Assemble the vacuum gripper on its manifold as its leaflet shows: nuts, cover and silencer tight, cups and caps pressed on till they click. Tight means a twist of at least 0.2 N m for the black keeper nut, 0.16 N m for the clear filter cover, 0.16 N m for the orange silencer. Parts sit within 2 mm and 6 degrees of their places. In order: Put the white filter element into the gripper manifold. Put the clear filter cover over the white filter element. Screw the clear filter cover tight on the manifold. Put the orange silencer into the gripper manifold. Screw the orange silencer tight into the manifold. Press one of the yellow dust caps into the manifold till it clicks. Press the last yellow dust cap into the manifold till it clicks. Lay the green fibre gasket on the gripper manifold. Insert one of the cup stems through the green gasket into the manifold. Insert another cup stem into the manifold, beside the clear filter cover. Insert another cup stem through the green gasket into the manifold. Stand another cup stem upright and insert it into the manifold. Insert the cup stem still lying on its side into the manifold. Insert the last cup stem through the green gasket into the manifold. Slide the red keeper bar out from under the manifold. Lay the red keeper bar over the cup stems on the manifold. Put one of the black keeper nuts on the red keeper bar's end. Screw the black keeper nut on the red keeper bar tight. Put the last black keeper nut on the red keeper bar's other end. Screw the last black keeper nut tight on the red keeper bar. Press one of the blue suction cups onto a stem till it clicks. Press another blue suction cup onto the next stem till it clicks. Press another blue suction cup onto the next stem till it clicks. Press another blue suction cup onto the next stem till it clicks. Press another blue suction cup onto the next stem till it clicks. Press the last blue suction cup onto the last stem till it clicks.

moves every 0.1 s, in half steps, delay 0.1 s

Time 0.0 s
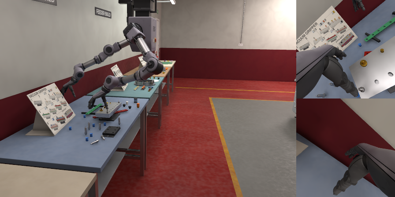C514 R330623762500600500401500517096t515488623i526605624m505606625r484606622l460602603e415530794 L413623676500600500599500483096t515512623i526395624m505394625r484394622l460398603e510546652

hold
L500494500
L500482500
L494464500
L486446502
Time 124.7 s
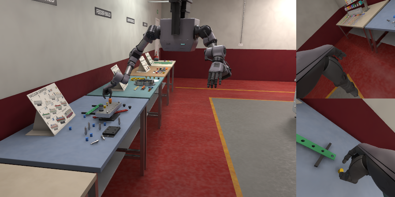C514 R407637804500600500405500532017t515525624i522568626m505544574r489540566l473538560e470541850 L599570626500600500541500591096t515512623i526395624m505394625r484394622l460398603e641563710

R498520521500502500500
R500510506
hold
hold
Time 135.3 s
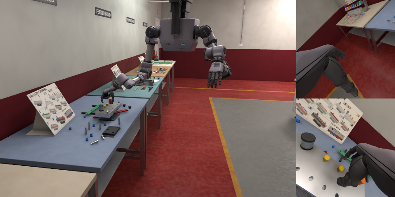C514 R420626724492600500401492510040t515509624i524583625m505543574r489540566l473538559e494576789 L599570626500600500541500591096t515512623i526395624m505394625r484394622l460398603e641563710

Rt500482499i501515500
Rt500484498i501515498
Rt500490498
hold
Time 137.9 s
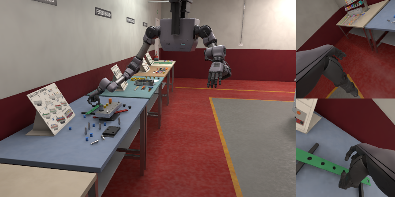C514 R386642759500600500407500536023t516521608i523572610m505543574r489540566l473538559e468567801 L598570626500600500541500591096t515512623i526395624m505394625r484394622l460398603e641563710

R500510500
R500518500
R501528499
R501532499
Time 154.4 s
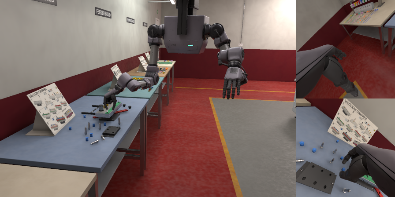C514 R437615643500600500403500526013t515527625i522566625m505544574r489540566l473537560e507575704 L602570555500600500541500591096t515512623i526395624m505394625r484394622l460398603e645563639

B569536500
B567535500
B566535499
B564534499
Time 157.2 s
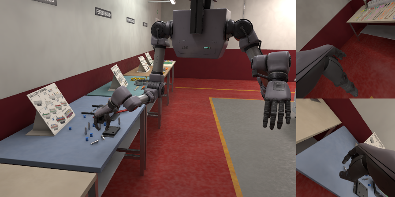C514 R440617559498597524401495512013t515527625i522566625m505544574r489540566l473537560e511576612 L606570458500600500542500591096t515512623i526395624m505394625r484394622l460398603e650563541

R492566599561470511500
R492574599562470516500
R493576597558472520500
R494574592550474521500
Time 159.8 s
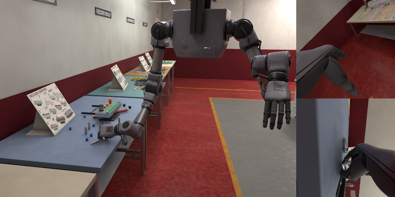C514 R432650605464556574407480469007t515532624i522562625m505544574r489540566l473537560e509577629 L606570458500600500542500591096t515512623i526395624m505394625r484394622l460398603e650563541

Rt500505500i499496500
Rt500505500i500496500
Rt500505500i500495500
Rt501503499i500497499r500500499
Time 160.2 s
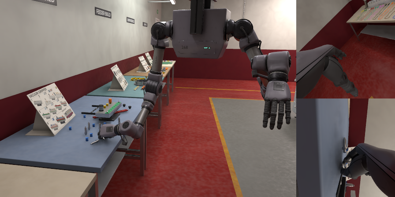C514 R432650605464556574407480469001t515536625i522559626m505544574r489540566l473537560e509577629 L606570458500600500542500591096t515512623i526395624m505394625r484394622l460398603e650563541

Rt501507497i499493497m500500497r500500497l500500498
Rt501508496i499492496
Rt501510497i499491497m500500497r500500497l500500497
Rm500500497r500500497
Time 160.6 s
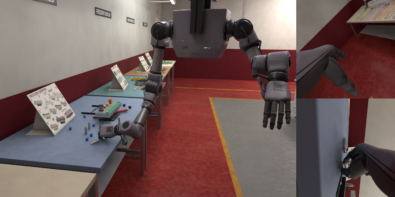C514 R432650605464556574407480469000t514537624i521558625m505544571r489540564l473537558e509577629 L606570458500600500542500591096t515512623i526395624m505394625r484394622l460398603e650563541

Rt502509498m500500497r500500497l500500498
Rt503508498i499491497m500500497r500500497l500500498
R500498500
R500492500m500500497r500501497l500500498
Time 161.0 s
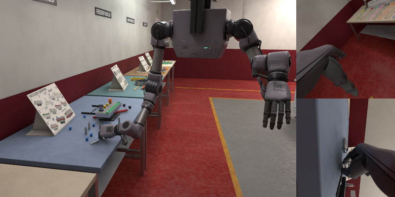C514 R432650605464556574407480469000t514537624i521558625m505544568r489540560l473538555e509577629 L606570458500600500542500591096t515512623i526395624m505394625r484394622l460398603e650563541

R503480500
R508456500m500500497r500501498l500501498
R520434500
R534422501t502509497m500501498r500501498l500501498
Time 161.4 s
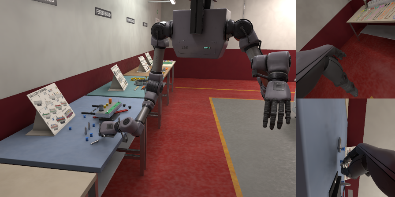C514 R433644605463556574407480469000t515537624i521558625m505544565r488541557l473538553e510577632 L606570458500600500542500591096t515512623i526395624m505394625r484394622l460398603e650563541

R542422501
R538440502
R527464502m500501499r500501500l500501499
R516482502
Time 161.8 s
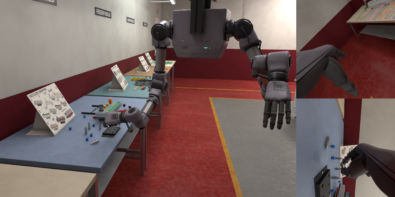C514 R440630605464557574407480469000t514537624i521558625m505545563r488542556l473539552e518576641 L606570458500600500542500591096t515512623i526395624m505394625r484394622l460398603e650563541

hold
R500500500
hold
hold
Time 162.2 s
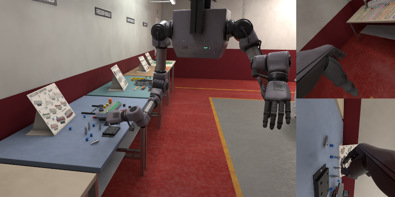C514 R442629605463556574407480469000t514537624i521558625m505545563r488543556l472540551e520576642 L606570458500600500542500591096t515512623i526395624m505394625r484394622l460398603e650563541

hold
B500500498
B502499492
B505498482
B509498471
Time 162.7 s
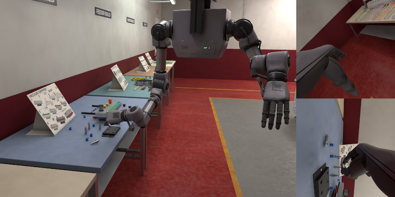C514 R442629606464556575407480470000t514537624i521558625m505545563r488543556l472540551e520576642 L605570458500600500543500590096t515512623i526395624m505394625r484394622l460398603e649563541

B512497462
B515496453
B517495445
B518495437
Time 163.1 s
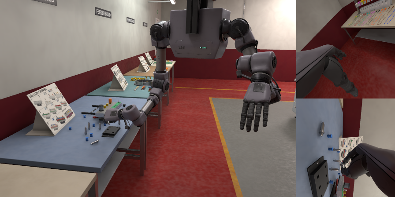C514 R439629616472556578404480480000t514537624i521558625m505545563r488543556l472540551e520576644 L586570451500600500552500586096t515512623i526395624m505394625r484394622l460398603e638563530

B520494431
B522493425
B524493420
B525493417
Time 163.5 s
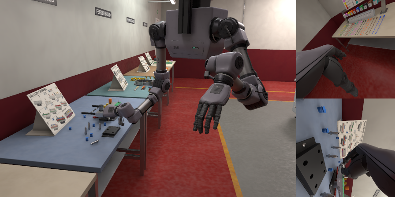C514 R436629639490556582402480501000t514537624i521558625m505545563r488543556l472540551e522576648 L544570445500600500569500572096t515512623i526395624m505394625r484394622l460398603e616564512

B525492416
B525492414
Rt503508498i499490497l500501500 B525492415
B525492415
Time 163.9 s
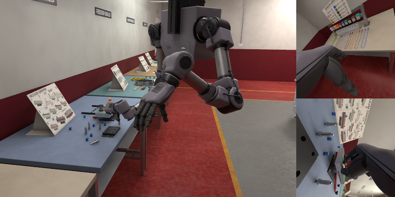C514 R440629663510556582405480525000t514537624i521558625m505545563r488543556l472540551e525576651 L497570450500600500585500553096t515512623i526395624m505394625r484394622l460398603e583564498

B524492419
B523493423
B522494428
B520494432
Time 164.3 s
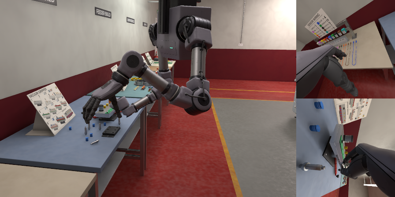C514 R448629685529556578414480546000t515536625i521558626m505545563r488543556l472540551e528576654 L455570464500600500595500532096t515512623i526395624m505394625r484394622l460398603e549564491

B518495440
B516495446
B513496455
B511497464
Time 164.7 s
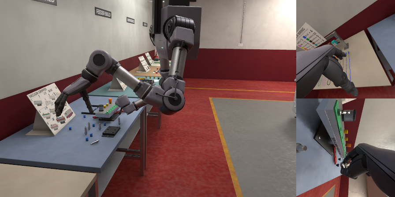C514 R457629700541556572422480560000t515536625i521557626m505545563r488543556l472540551e531576656 L427570481500600500599500516096t515512623i526395624m505394625r484394622l460398603e523564491

B508498475
B505499484
hold
hold
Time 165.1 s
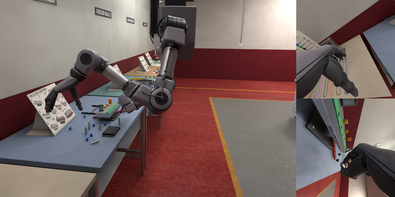C514 R461629705546556569427480565000t515536625i521557626m505545563r488543556l472540551e533576656 L417570489500600500600500509096t515512623i526395624m505394625r484394622l460398603e511564493

hold
hold
hold
R500500500499500501500
R496496501493494504500
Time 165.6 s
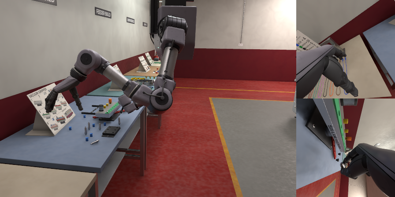C514 R462629705546556569427480565000t515536625i521557626m505545563r488543556l472540551e533576656 L417570488500600500600500509096t515512623i526395624m505394625r484394622l460398603e511563493

R490492504481488509500
R481484507464480518500
R473480509450472523500
R464474515434464527500
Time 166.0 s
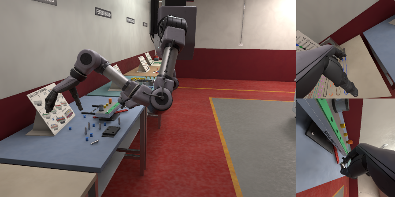C514 R458628705534571562422485560000t515536625i521557626m505545563r488543556l472540551e538574660 L417570488500600500600500509096t515512623i526395624m505394625r484394622l460398603e511563493

R459474517423462529500
R453472517416462528500
R453476514416466522500
R454480513422470516500
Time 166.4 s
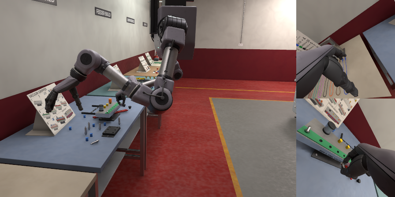C514 R449624707506598519409497542000t515536625i521558626m505545563r488543556l472540551e548561689 L417570488500600500600500509096t515512623i526395624m505394625r484394622l460398603e511563493

R459486512429476510500
R463492513439482506500
R470494515453488503500
R476500512463492502500
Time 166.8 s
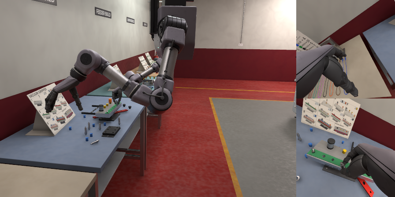C514 R440622707500596473404507526000t515536625i521558626m505545563r488543556l472540551e538537718 L417570488500600500600500509096t515512623i526395624m505394625r484394622l460398603e511563493

R480502511470494501500
R480504508470494501500
R479506509468492498500
R476512509465492498500
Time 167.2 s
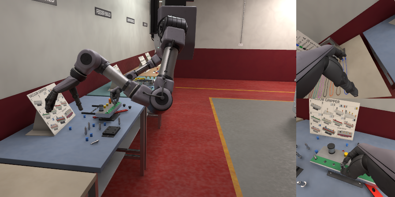C514 R436622708501588452402511519000t515536625i521558626m505545563r488543556l472540551e529532723 L417570488500600500600500509096t515512623i526395624m505394625r484394622l460398603e511563493

R476512504468492498500
R484512498477494499500
R493510498489496500500
hold
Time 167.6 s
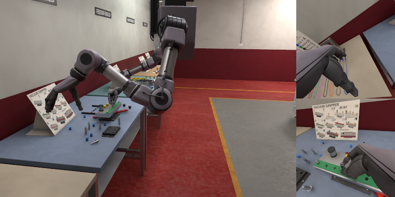C514 R432624708504577437402515512000t515536625i521558626m505545563r488543556l472540551e520538720 L417570488500600500600500509096t515512623i526395624m505394625r484394622l460398603e511564493

hold
hold
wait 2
R501500499
hold
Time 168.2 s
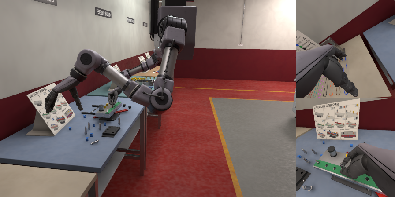C514 R432624708505577436402515511000t515536625i521558626m505545563r488543556l472540551e520539720 L417570488500600500600500509096t515512623i526395624m505394625r484394622l460398603e511563493

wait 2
R500502500
R501504501
R501506501
R500508500
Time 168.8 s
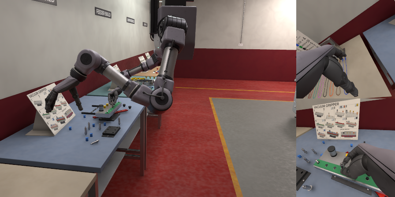C514 R433625708505577436402515511000t515536625i521558626m505545563r488543556l472540551e520540719 L417570488500600500600500509096t515512623i526395624m505394625r484394622l460398603e511563493

R500510500
R500510500
R500510500
R500510500
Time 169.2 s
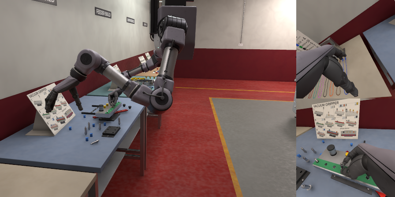C514 R433627708505577436402515511000t515536625i521558626m505545563r488543556l472540551e519541718 L417570488500600500600500509096t515512623i526395624m505394625r484394622l460398603e511563493

R500510500
hold
hold
R500500500
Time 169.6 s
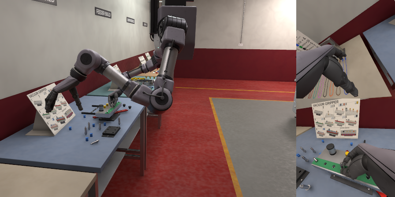C514 R433628708505577436402515511000t516536625i521557626m505545563r488543556l472540551e519543717 L417570488500600500600500509096t515512623i526395624m505394625r484394622l460398603e511563493

Rt500509497
hold
hold
hold
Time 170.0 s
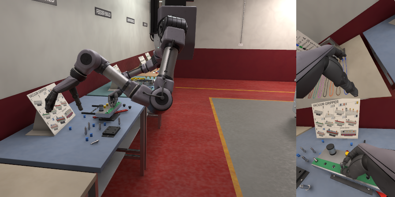C514 R432628708505577436402515511000t515536625i521557626m505545563r488543556l472540551e519543717 L417570488500600500600500509096t515512623i526395624m505394625r484394622l460398603e511563493

hold
R500500500500498500500t501505499i500496498
R500500500500496500500t501500500i500499500
R500500500500496500500t500499500i500501500
R500500500500496500500t500499500
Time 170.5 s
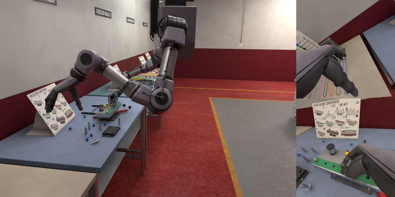C514 R433628708505577436402515510001t515536625i521558626m505545563r488543556l472540551e518543717 L417570488500600500600500509096t515512623i526395624m505394625r484394622l460398603e511563493

R500500500500496500500t500499500i500501500
R499500499500494500500t500499500i500501500
R500500500500494500500t500495500i501505500m500500501
Rm500499505r500498504l500498504
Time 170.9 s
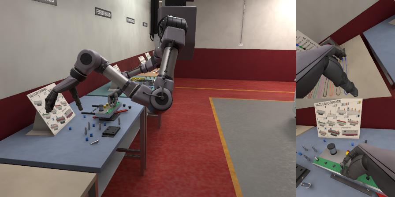C514 R433628708507577436401515507003t515534625i522559626m505545563r488543556l472540551e517544717 L417570488500600500600500509096t515512623i526395624m505394625r484394622l460398603e511563493

R498494504500498500500i500503500m500499506r500497506l500499504
R497486508m500500506r500497507l500499504
R495474515500498500500m500500506r500499506l500499504
R494464514503494500500m500499505l500499504
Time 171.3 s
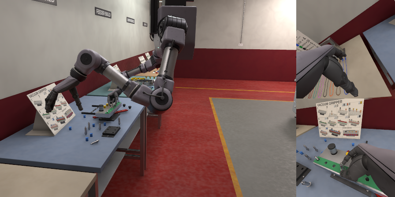C514 R432627709509577437401515505010t515530625i522564626m505544568r489540562l473539555e517543717 L417570488500600500600500509096t515512623i526395624m505394625r484394622l460398603e511563493

R486456491507486502500t500498500i500502500m500499504l500499504
R476452460511476503500r500500501
R467450421517462506500
R456448390521452508500
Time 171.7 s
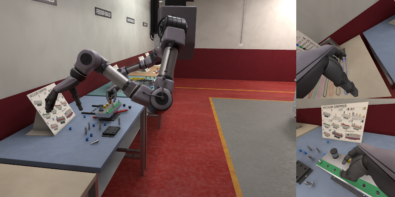C514 R430619708514580441401514496011t515528625i522565626m505544574r489540565l473538559e516538721 L417570488500600500600500509096t515512623i526395624m505394625r484394622l460398603e511563493

R454458373524450510500
R454468367524450513500
R457484367521450516500
R455500366519448517500
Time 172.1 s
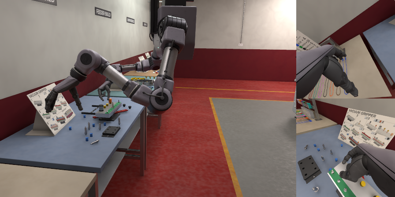C514 R421610684525589462407511465012t515528625i522566626m505544574r489540566l473538560e511550711 L417570488500600500600500509096t515512623i526395624m505394625r484394622l460398603e511564493

R457520367518450519500
R457534367516450520500
R462542373515450522500
R462548373514450523500
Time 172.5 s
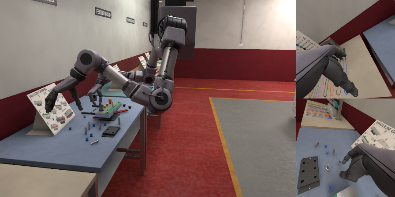C514 R412613658522596483424505435012t515528625i522566626m505544574r489540566l473538560e499569681 L417570488500600500600500510096t515512623i526395624m505394625r484394622l460398603e511564493

R463550377512452524500
R463552377511452526500
R471548400509460521500
R478544419505468517500
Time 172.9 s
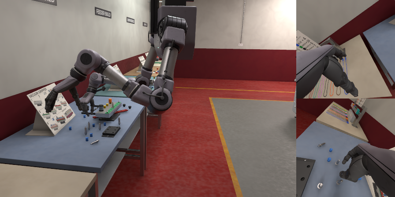C514 R404624633509600497451501413012t515528625i522566626m505544574r489540566l473538560e489573652 L417570488500600500600500509096t515512623i526395624m505394625r484394622l460398603e511564493

R487534452503480511500
R494522476501490507500
R499512493500496503500
hold
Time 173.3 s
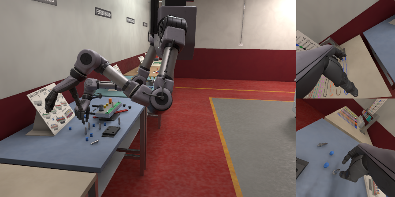C514 R400631621500600500466500406012t515528625i522566626m505544574r489540566l473538560e484571642 L417570488500600500600500509096t515512623i526395624m505394625r484394622l460398603e511563493

hold
hold
R499508501
R497516503
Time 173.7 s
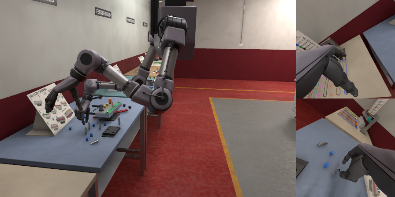C514 R400632621500600500466500406012t515528625i522566626m505544574r489540566l473538560e484571642 L417570488500600500600500509096t515512623i526395624m505394625r484394622l460398603e511563493

R497530503
R499540501
R500546500
R499544501t501503500i500497500
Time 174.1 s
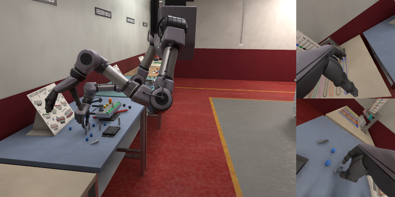C514 R400638621500600500466500406012t515528625i522566626m505544574r489540566l473538560e482570642 L417570488500600500600500509096t515512623i526395624m505394625r484394622l460398603e511563493

R499534501t500507500i499494500
R500522500i499494500
R500512500t500506500i499493500
Rt500506500i499493500
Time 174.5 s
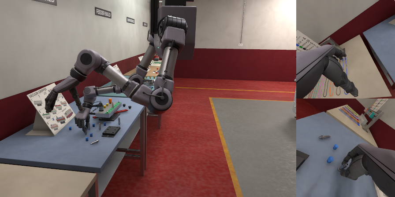C514 R400644621500600500466500406004t515533625i522561626m505544574r489540566l473538560e480569643 L417570488500600500600500509096t515512623i526395624m505394625r484394622l460398603e511563493

Rt500506500i499493500
Rt501503498i500496498
Rt501507497i499492496m500500498r500501498l500500498
Rt502510496i499490495m500500497r500500497
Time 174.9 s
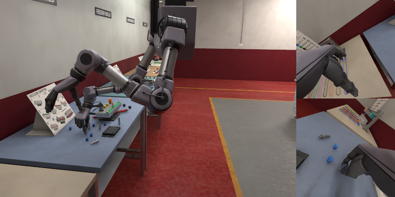C514 R399645621500600500466500406000t514535625i521557627m505544574r489540566l473538560e480569643 L417570488500600500600500509096t515512623i526395624m505394625r484394622l460398603e511563493

R500498500m500500497l500500497
R503492503500502500500m500500497r500500497
R504482510500508500500m500500497r500500497l500500498
R512468530500518500500m500500497l500500498
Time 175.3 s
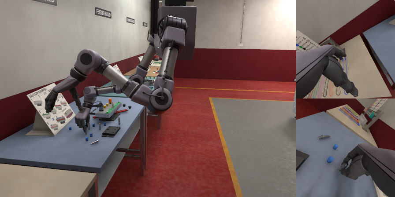C514 R400644622500600500465500406000t514536624i521556626m505544570r489540562l473538557e480569643 L417570488500600500600500509096t515512623i526395624m505394625r484394622l460398603e511563493

R521454551500530500500m500500497r500500497l500500498
R535440577500546500500
R542434593500556500500m500500497r500501497l500501498
R546430603500560500500
